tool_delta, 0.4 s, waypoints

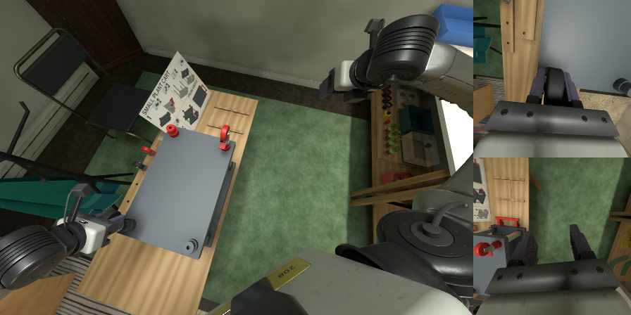R 266 344 327, 1 91 42, 100 0 -2, 58. L -344 489 1, 10 94 32, 96 0 -27, 26. Base. Head -29 69. Camera 873, 0 93 36, 100 0 0

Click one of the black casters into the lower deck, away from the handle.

R500500500 L496500513500500500474 B500500500
